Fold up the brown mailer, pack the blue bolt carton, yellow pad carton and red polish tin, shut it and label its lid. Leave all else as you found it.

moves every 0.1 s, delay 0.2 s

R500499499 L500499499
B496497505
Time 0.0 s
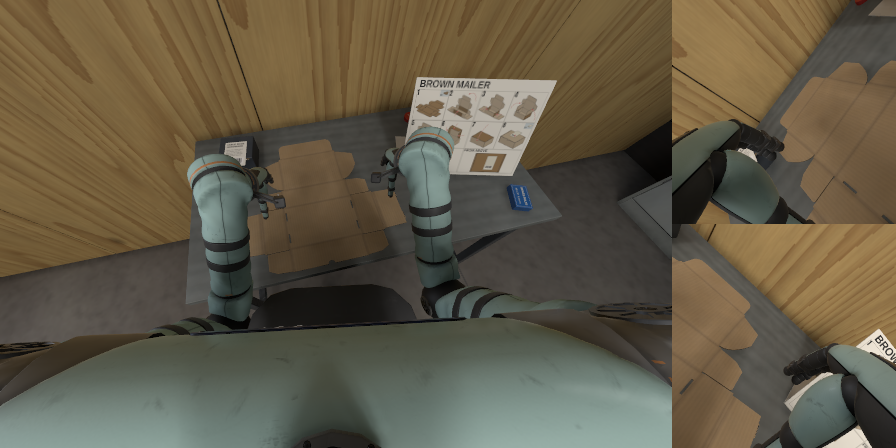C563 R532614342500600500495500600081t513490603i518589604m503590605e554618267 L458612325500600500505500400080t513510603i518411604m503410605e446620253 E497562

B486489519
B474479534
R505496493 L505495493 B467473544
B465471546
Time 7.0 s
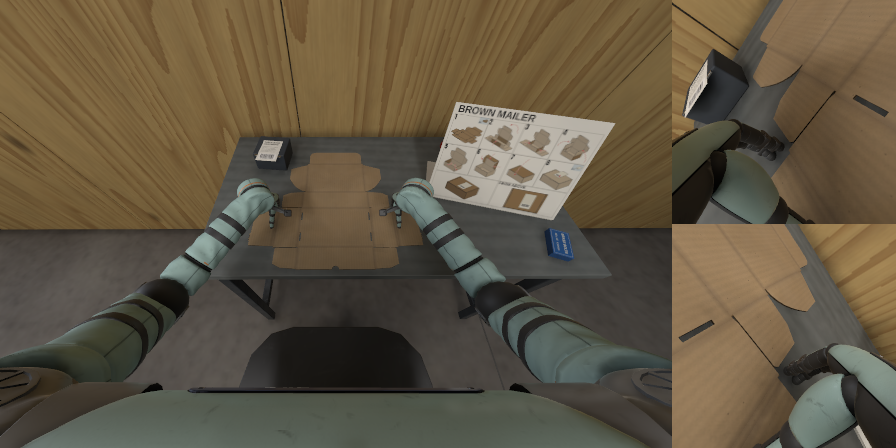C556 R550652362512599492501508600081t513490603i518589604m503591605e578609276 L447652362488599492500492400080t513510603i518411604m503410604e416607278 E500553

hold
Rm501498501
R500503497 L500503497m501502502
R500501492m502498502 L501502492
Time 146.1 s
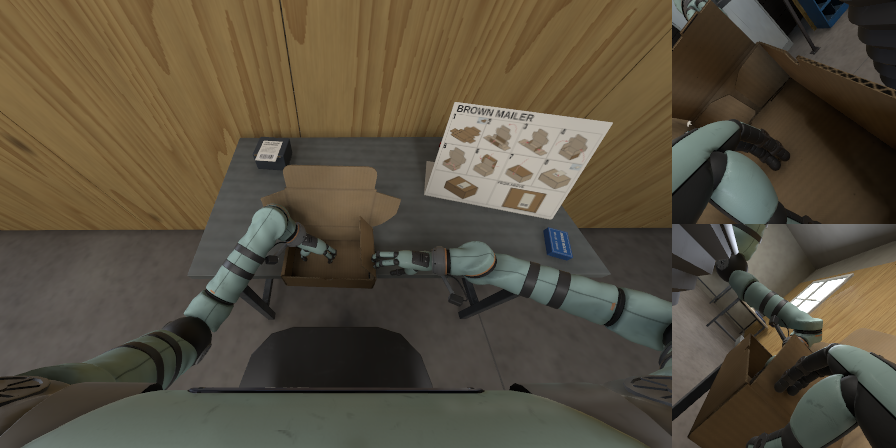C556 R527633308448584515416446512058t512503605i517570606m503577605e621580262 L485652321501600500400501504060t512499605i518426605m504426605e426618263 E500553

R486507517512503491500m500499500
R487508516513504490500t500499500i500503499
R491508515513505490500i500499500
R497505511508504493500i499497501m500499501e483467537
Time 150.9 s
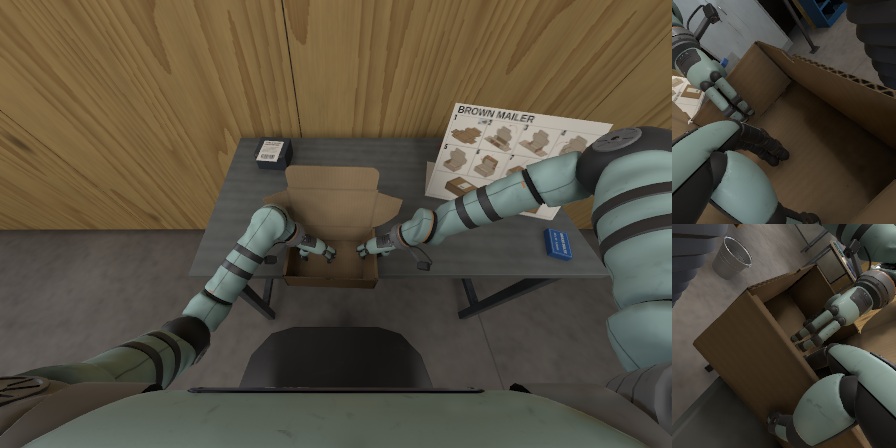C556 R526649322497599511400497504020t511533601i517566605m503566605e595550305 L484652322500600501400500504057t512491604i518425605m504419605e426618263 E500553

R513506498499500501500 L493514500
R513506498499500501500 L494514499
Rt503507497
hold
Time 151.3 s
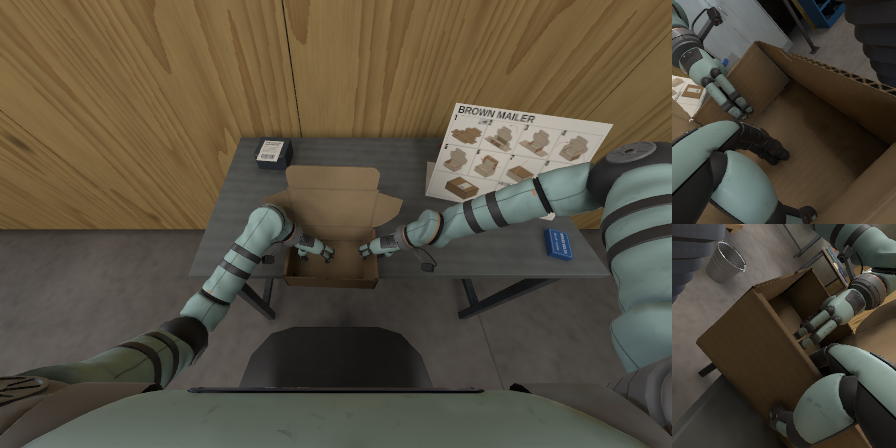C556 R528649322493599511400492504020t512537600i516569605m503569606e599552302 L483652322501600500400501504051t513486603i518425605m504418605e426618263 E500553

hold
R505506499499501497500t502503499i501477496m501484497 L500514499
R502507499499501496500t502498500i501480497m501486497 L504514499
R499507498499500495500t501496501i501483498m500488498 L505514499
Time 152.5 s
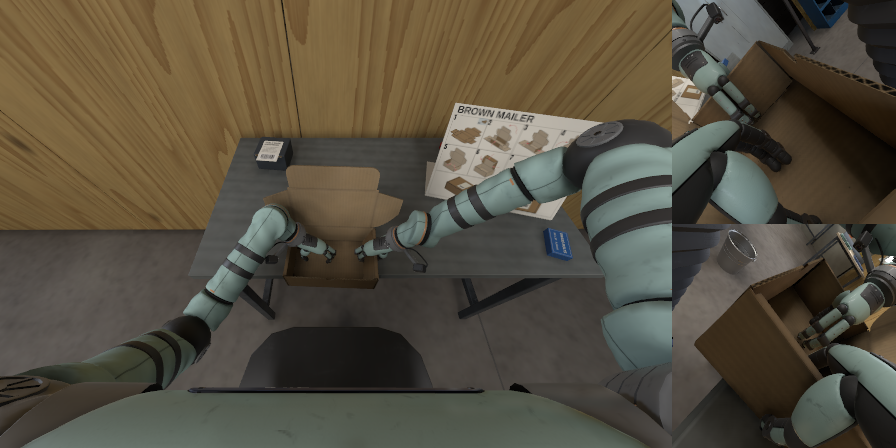C556 R525651321504599511400504504025t513526603i518564605m504564605e586546309 L485652322501600500400501504052t513494604i518431605m504428605e427618264 E500553

hold
R503504500t500501500i500492499m500496500
R505504500t501510497i500487498m500493499
R506503499t502519493i499481496m500489498 L499514499
R507503499500500501500i499480495 L498514499
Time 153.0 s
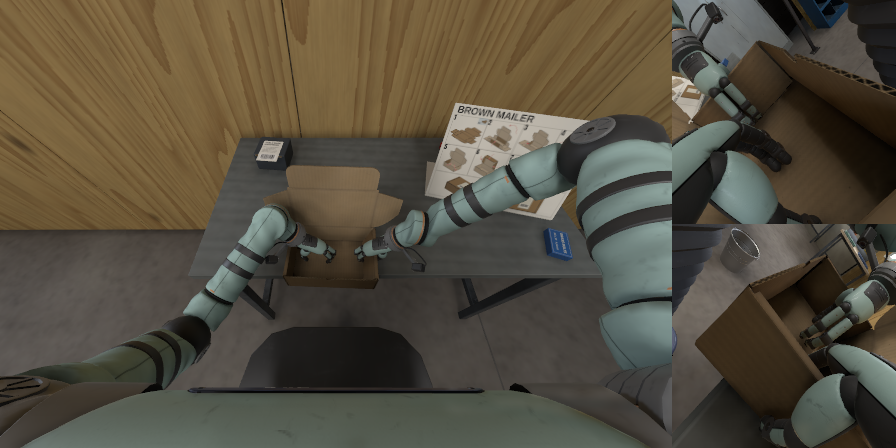C556 R525651321505599511400505504025t513527603i518565605m503565605e586546309 L485652322501600500400501504052t513494604i518431605m504428605e427618264 E500553

R508503500500500502500t502515494i500480495m501488497 L496514499
R508502500499500503500 L496514499
R507500499499500503500t501509496 L495514500
R506498499500500503500t501511496i499486497m500492499 L494514499
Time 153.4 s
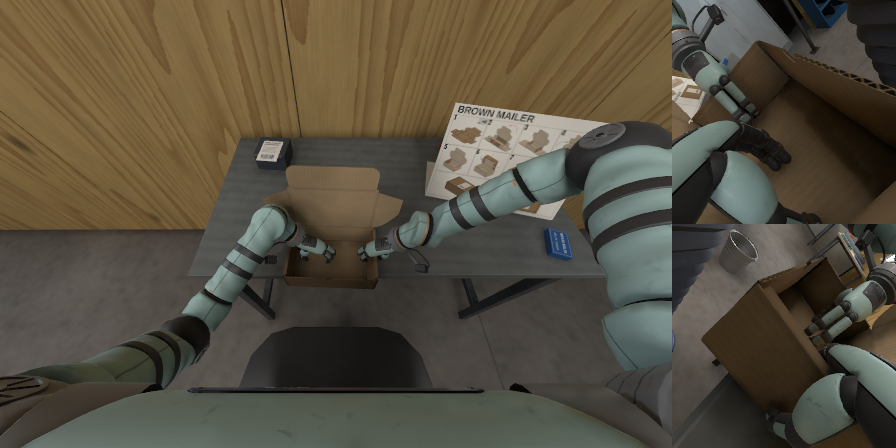C556 R527651321502599511400502504007t514536600i518555603m504557603e590548307 L484652321500600500400500504052t513493604i518430605m504426605e426618264 E500553

R506498499500500503500i499485496 L493515499e503504492
R508499499500500504500i499483495m500491498 L494515499e503504492
R509499499500500505500t501510496i500481493m500489496 L494514499
R509498500500500505500t502511494i500481493m500489496 L494514499
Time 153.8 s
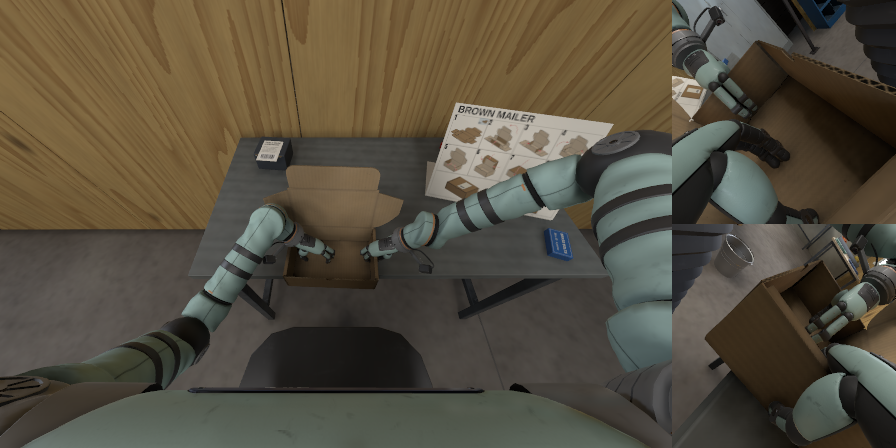C556 R528651321499599511400498504005t514539600i517556605m504557605e595550305 L484652321501600500400501504052t513489604i518425605m504422605e426618263 E500553

R510498500t502510495 L493514499
R508498500500500502500
hold
hold
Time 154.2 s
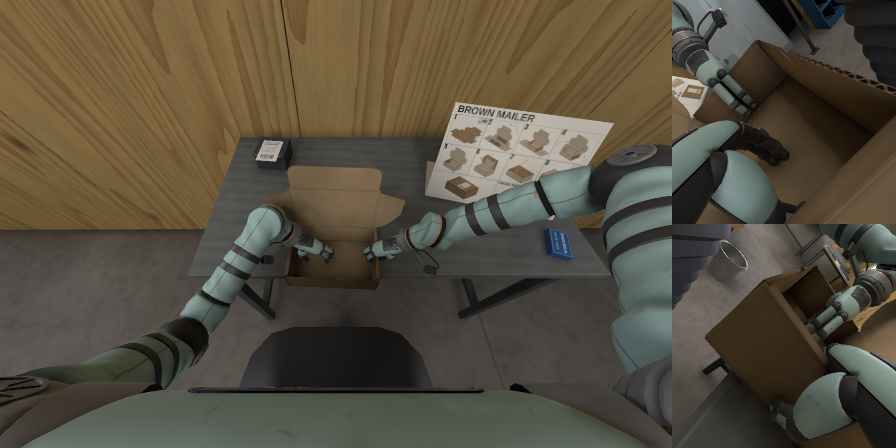C556 R529651321494599511400494504004t514541599i519557606m504557606e598552302 L483652321501600500400501504048t513483603i518425605m504420605e425618262 E500553

L495514499
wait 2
R503498500504501501500 L496514499
R502499500509501501500
R501499499512501501500i498481493 L497514499
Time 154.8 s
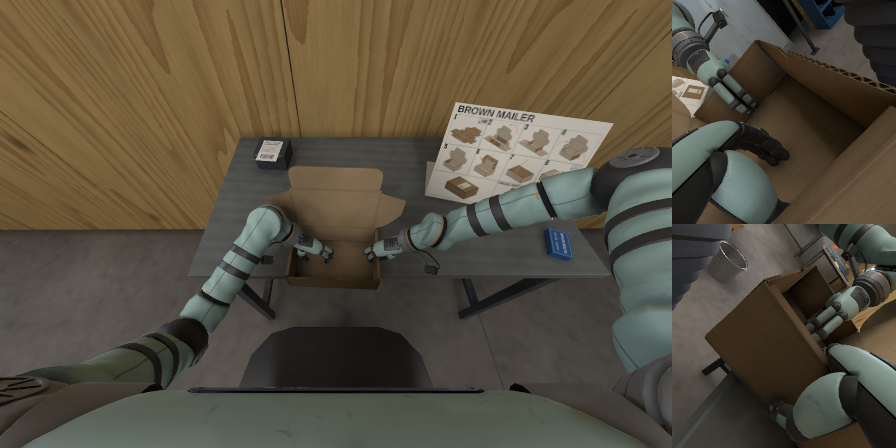C556 R529651321494599514400493505004t514540600i519557605m504557606e599553301 L483652321501600500400501504048t513483603i518425605m504420605e425618262 E500553

R501500499513501501500 L498513499
R501501500512501501500t501511494m500490496e509510492
R500502500511501501500t500512493i498483494 L498513499
R499504500510501501500
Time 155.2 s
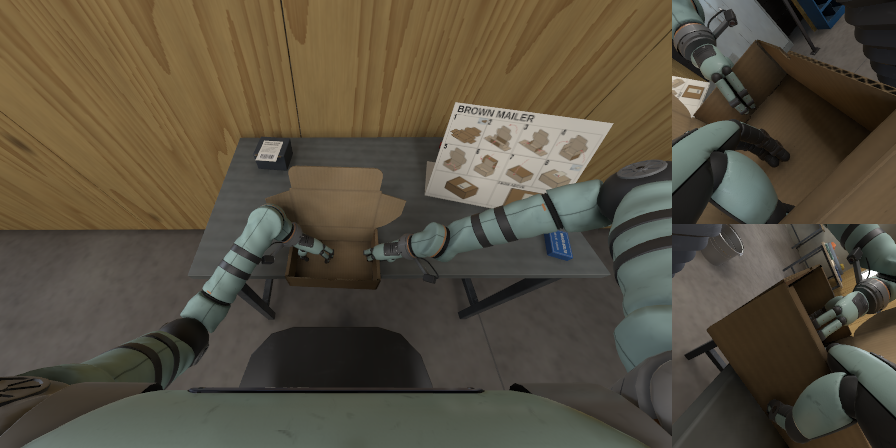C556 R529650321494596529400492505004t516539600i519555605m504556605e602556299 L483652321501600500400501504048t513485603i518426605m504422605e425618263 E500553

R499505500509501501500 L498512500
R499507500509500500500 L498512500
R498509500509500500500t500515493i499482493m500489496 L498511499
R497510500510500500500 L498511499
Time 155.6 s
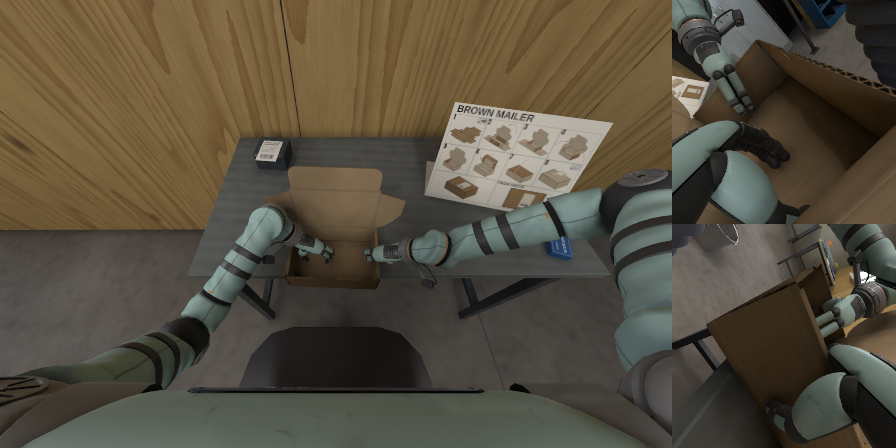C556 R528650322493593536401490506004t516537601i517553605m504555605e604558297 L483652322501600500400501504049t513487604i518426605m504424605e425618263 E500553

R497511500510500499500 L498511500
hold
hold
R498512501507500499500
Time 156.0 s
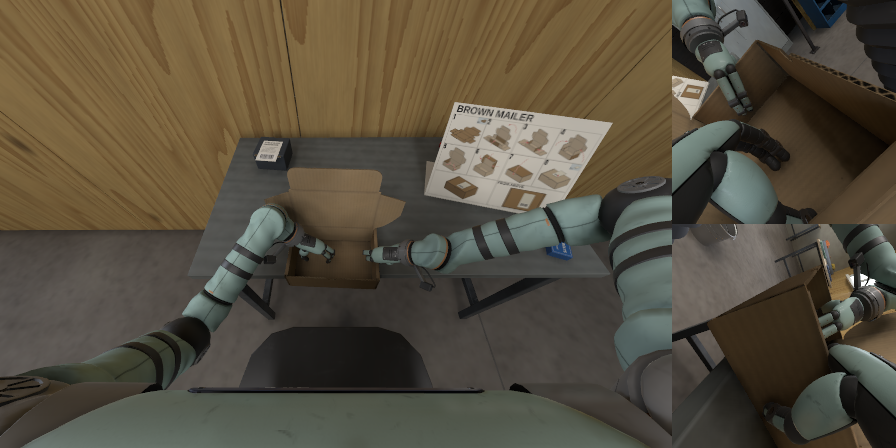C556 R527650322492591540401489506004t516535602i516551604m503553605e604560296 L484652322500600500400500504050t513489604i518426605m503426605e425618264 E500553

hold
hold
R499508501505500499500 L497497502
R499505501503500499500 L497483504
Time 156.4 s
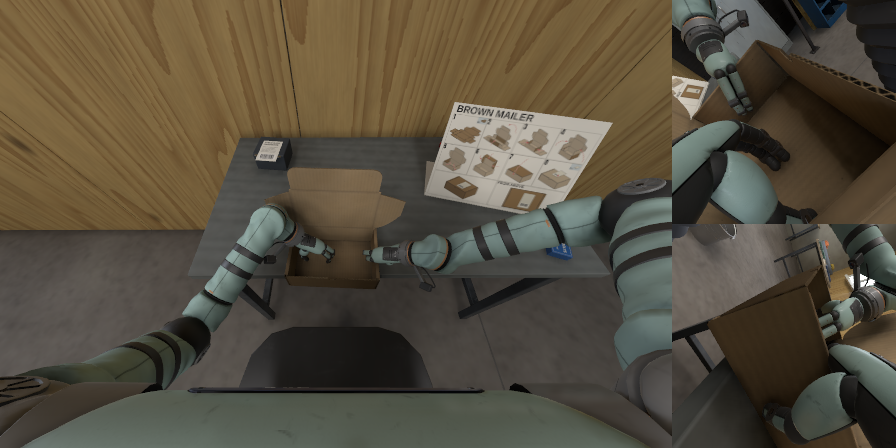C556 R527650322491591541401488506004t516535602i516551604m503552605e604560296 L484652322500600500400500504050t513489604i518426605m503426605e425618264 E500553

R499502501503500500500 L499470505t500503500
R499499502502501500500 L501466504t500502500i500499500e496492514
R500499508 L501466504e497491515
R500500514503502500500 L500466504e495489517
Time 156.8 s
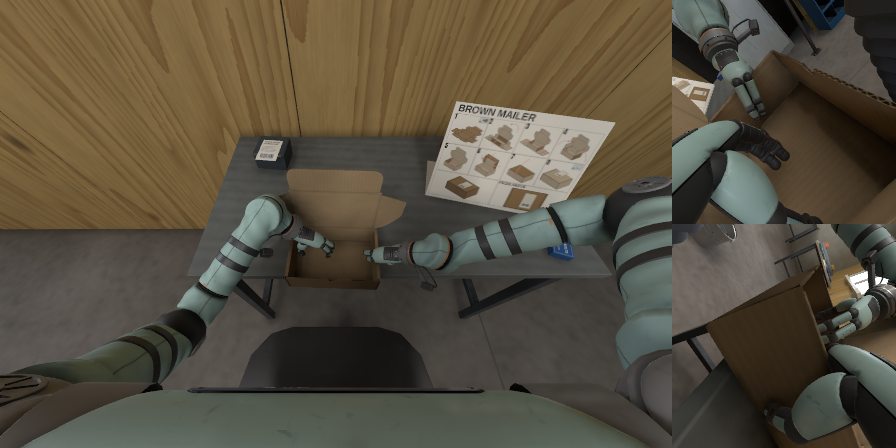C557 R528649321491592538401488506004t516535602i516551605m503552605e605559295 L484641322501600500400501504058t513496604i518425605m504425605e424616267 E500553

R499500517502503500500 L501467503500500500500
R499500517 L501470503
R499500518502502500500 L500481502500500500500
R499500518502503500500
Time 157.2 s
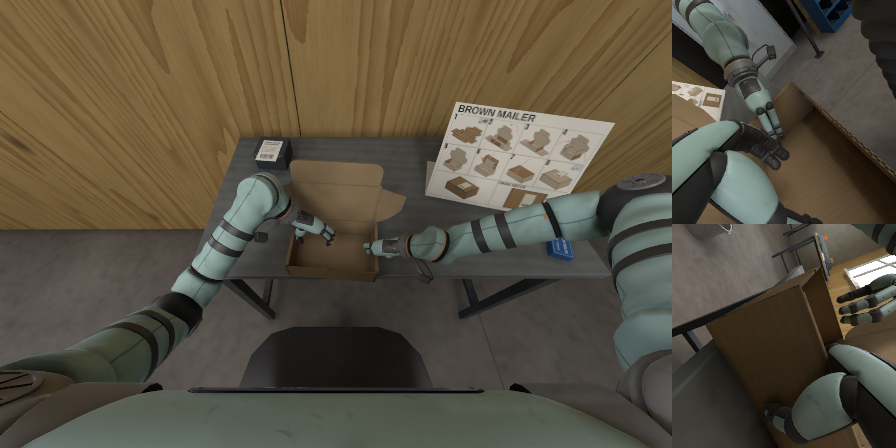C557 R528649328493592539401488509004t516535602i515551605m503552605e603559296 L485627324500600500400500504059t513497604i518425605m504425605e421611275 E500553

R499500518502503500500
R499500517
R499500510502501500500
hold
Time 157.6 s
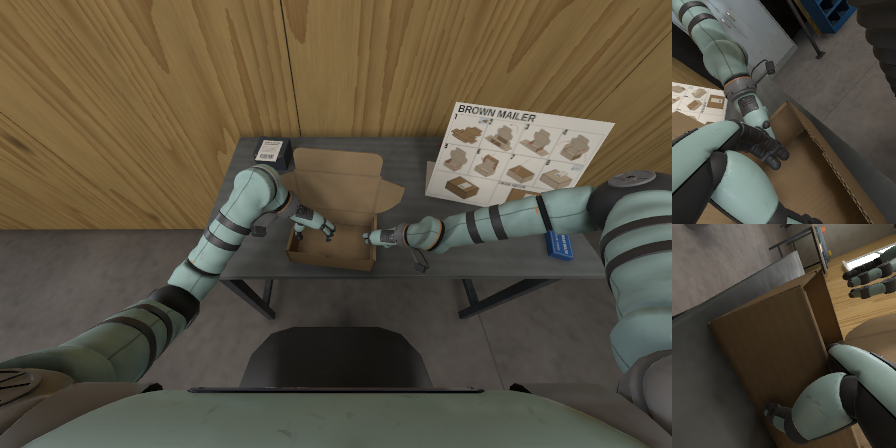C557 R528649336494592539401488512004t516535602i515551605m503552605e601560298 L484626324500600500400500504059t513497604i518425605m504425605e420610275 E500553

R500500500
hold
R500500500
hold
L499499499
L499499498
hold
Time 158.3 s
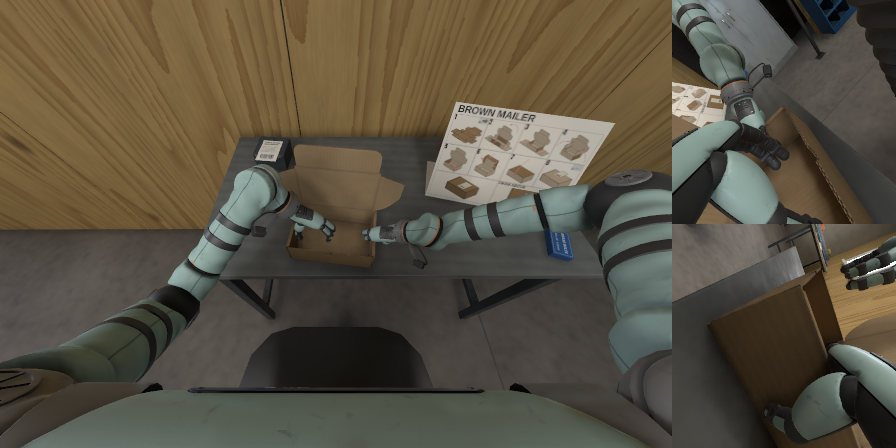C557 R528649336494592540401488512004t516535602i515551605m503552605e601560298 L484626324501600500400501504059t513497604i518425605m504425605e420610275 E500553

hold
hold
R500499499500500500500
hold
hold
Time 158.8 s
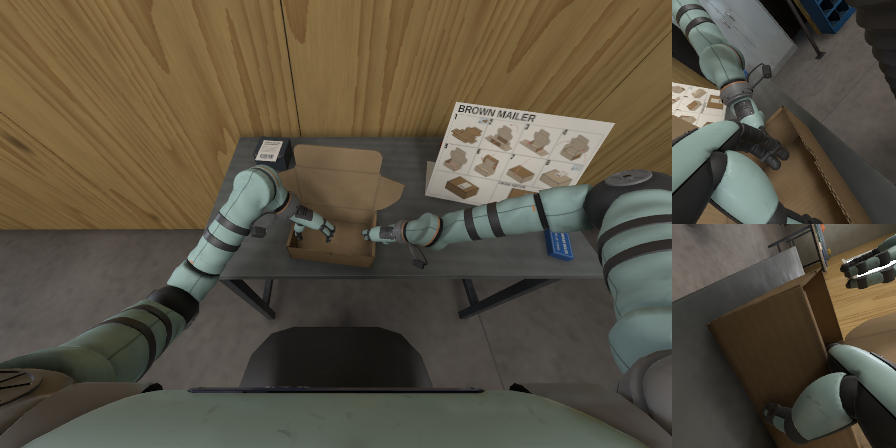C557 R528649336494592540401488512004t516535602i515551605m503552605e601559298 L484626324500600500400500504059t513497604i518425605m504425605e420610275 E500553

hold
R500498499500500500500
hold
hold
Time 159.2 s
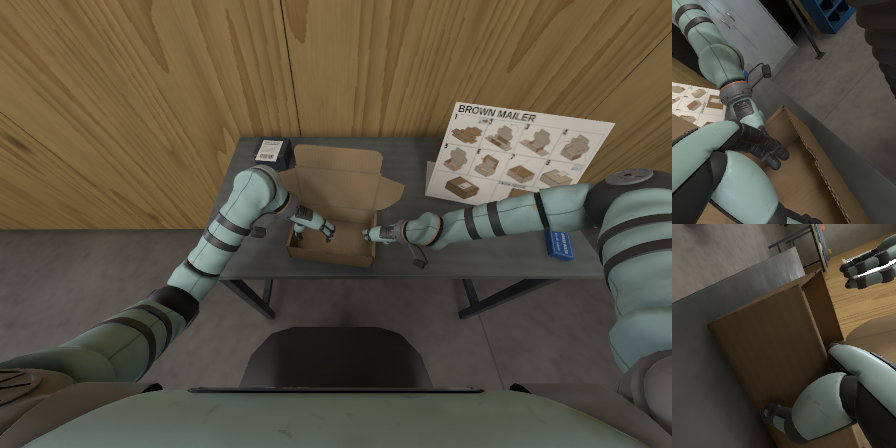C557 R528649336494592539401489512004t516535602i515551605m503552605e601559298 L484626324500600500400500504059t513497604i518425605m504425605e420610275 E500553

hold
R499499499t500513495i501489496m500494498 L498499498
Rt500504498i501497499m500498499 L494498496500499500500
Rt500499500i500501500m500501500 L483497491502493497500
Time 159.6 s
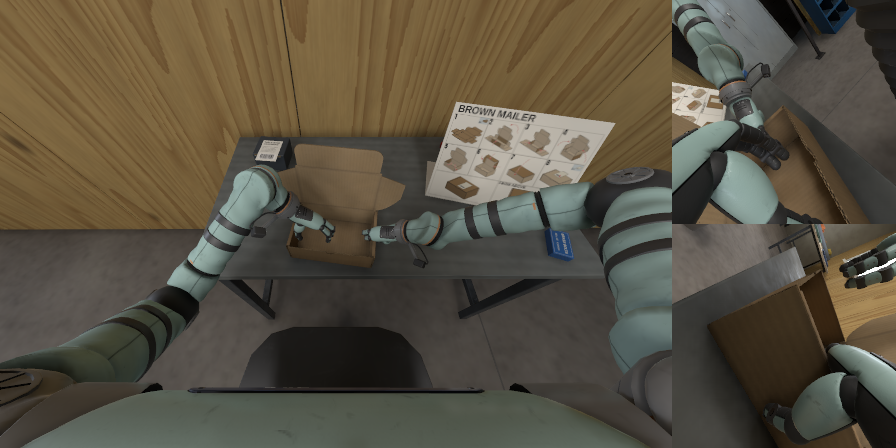C557 R528649336494592538401489512004t516535602i515551605m503552605e601559298 L484626324500600500400500504059t513497604i518425605m504425605e420610275 E500553

Rt500499500i499501500m500501500 L471497486503487494500
Rt500498500i499502500m500502500 L464497483503484492500e480513456
R499496499t500498500i499502500m500502500 L462496482503483492500e484512451
R500483499503501500500t499491501i500506500m500506500 L461496482503483493500e487509450
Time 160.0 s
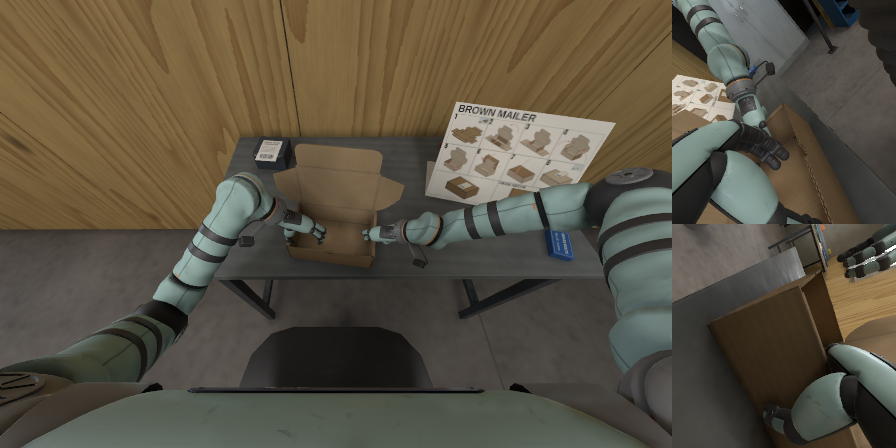C557 R528649336494592538401489512008t516533602i515553605m503554605e601559298 L475625320506600504401507491059t513497604i518425605m504425605e412614261 E500553

R500469500t498486501i501509500m500508499 L461497482503484493500e490507450
R500463500t498487502i502506501m500506500 L462497483503484493500e494505450
R501462500t498494501i502500500m500501500 L461497483503483493500e498502449
R506467499t499493501i502504500m500504500 L461497482503483493500e502500450
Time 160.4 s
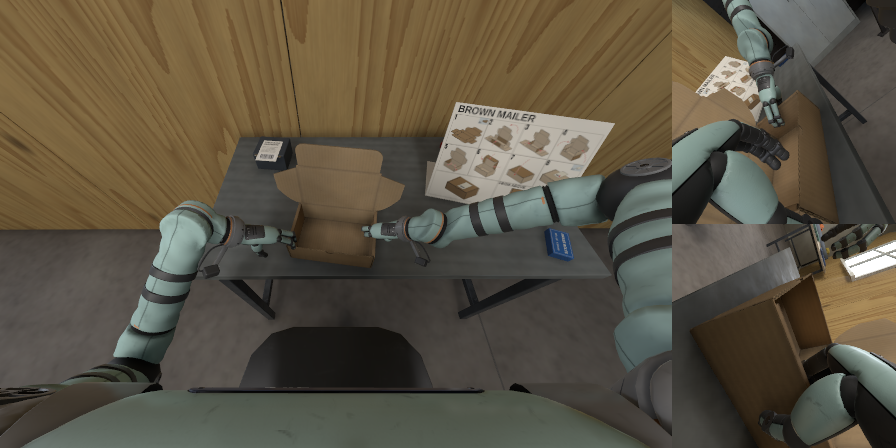C557 R528640337494591541402488513025t515523603i516561605m503561605e602549299 L459624313517598512408519467059t513497604i518425605m504425605e407618238 E500553

R514474499499500500500t499489501i501509500m500509500 L462497482503483493500e507499452
R526483500496501500500t499484500i500515500m500515500 L463497482503483492500e511497455
R538491500493503500500t499482500i500517500m501517500 L463497482503484493500e513496458
R547499501492504500500t500486500i500513500m501513500 L463497482503484493500e515495462
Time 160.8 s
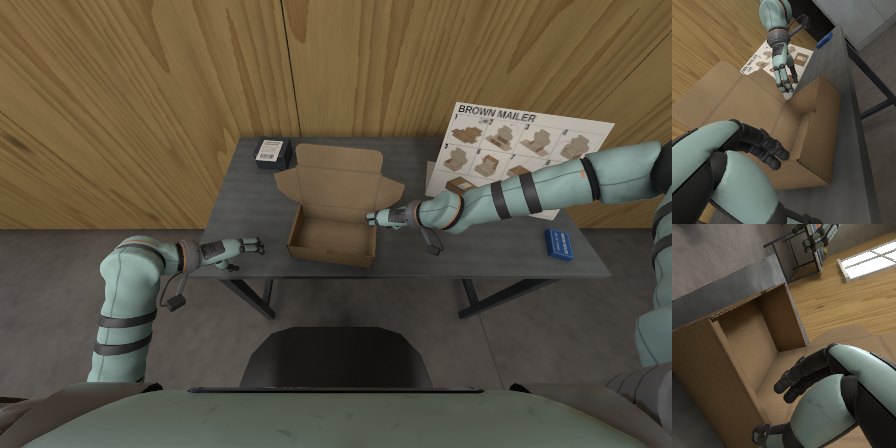C557 R532627337495592540402488513042t513512605i518567606m503567605e607538295 L442623306524595521422532445059t513497604i518425605m504425605e410617217 E500553

R551504501492504500500 L465498483503484493500e515495468
R553506500492504500500m500503500 L478499489502490496500e510497481
R553506500492504499500 L492499496
R553505501492504499500
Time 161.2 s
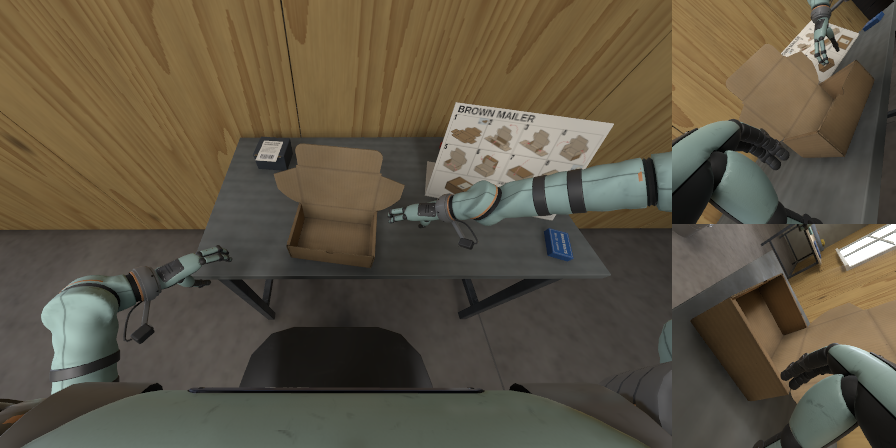C556 R553628337496596529403490520074t513496605i518583606m504582605e617537284 L426622299527591531441542431059t513497604i518425605m504425605e415615204 E500553

R553505501492504499500
R553506501492504499500
R552506500492504499500
R552505500492504499500
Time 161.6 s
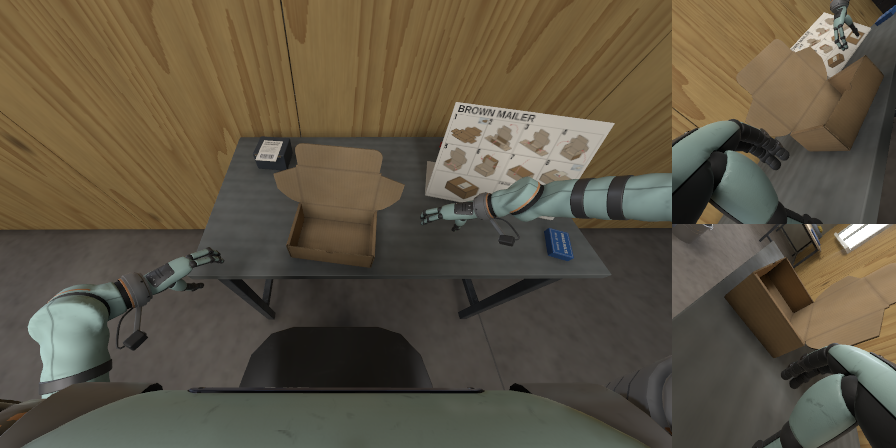C557 R577631337498598517404494527075t513496605i518583606m504583605e621538277 L426622299527591532441542431059t513497604i518425605m504425605e415615204 E500553

R553505500492505499500
R553505500493505499500
R548504500493504499500
R529502500
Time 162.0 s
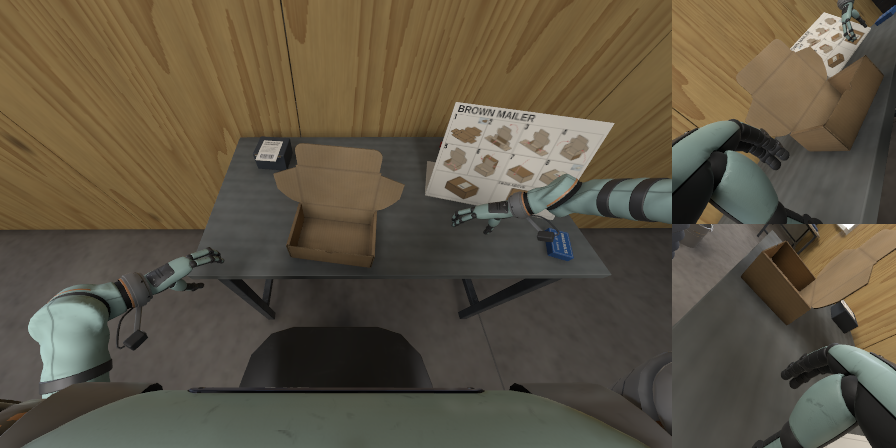C556 R601634337499600505406498534075t513496605i518583606m504583605e622542276 L426622299527591532441542431059t513497604i518425605m504425605e415615204 E500553

R509500500
hold
hold
R498498499500500500500
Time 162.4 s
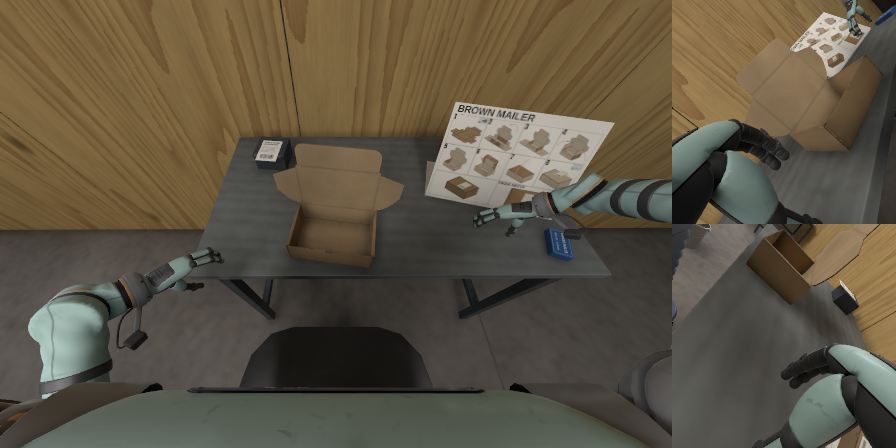C557 R612635337500600500407500536075t513496605i518583606m504583605e621545277 L426621299527591532441542431059t513497604i518425605m504425605e414615204 E500553

hold
B500497500
B499488500
B498475500
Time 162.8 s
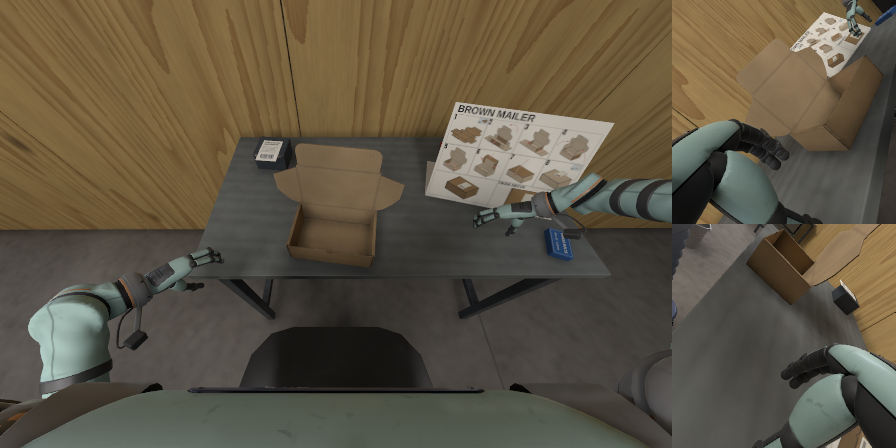C556 R612635337500600500407500536075t513496605i518583606m504583605e622545278 L426622299527591532441542431059t513497604i518425605m504425605e415615204 E500553

B498463500
B498453500
B497445500
B496441500
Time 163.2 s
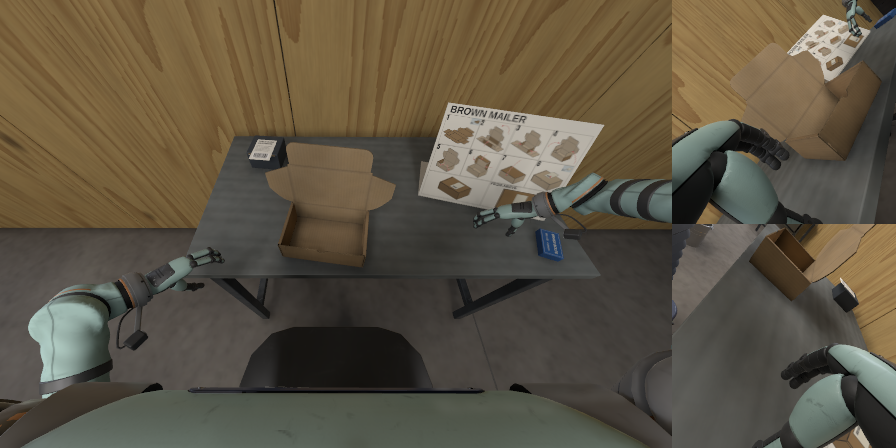C556 R613635337500600500407500536075t513496605i518583606m504583605e627545277 L427622299528591532441542431059t513497604i518425605m504425605e420615204 E500553

B496439500
B497441500
B497446500
B497452500
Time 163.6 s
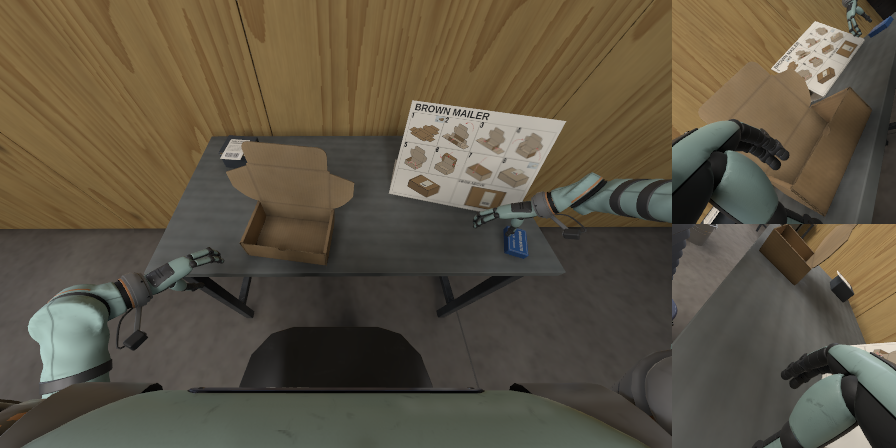C556 R611636337500600500407500536075t513496605i518583606m504583605e624544277 L425621299527591532441542431059t513497604i518425605m504425605e417615204 E500553

B498461500
B499473499
B499487499
hold
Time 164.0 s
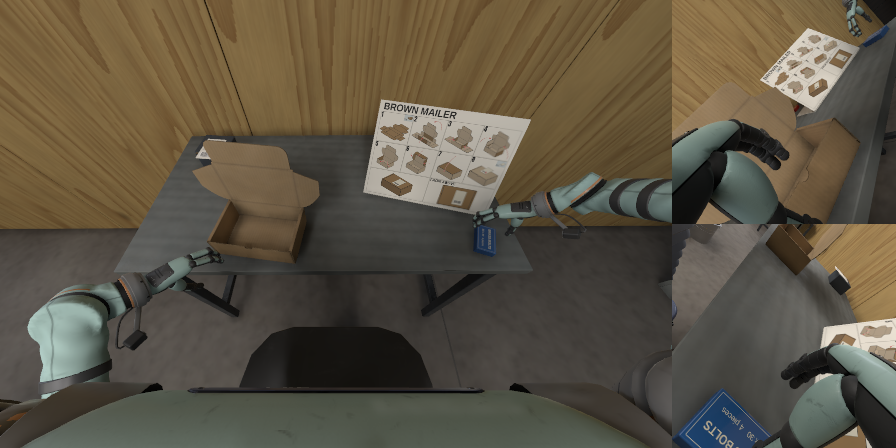C556 R610636337499600500407499536075t513496605i518583606m504583605e621544278 L425621299527591532441542431059t513497604i518425605m504425605e413615204 E500553

hold
hold
hold
hold
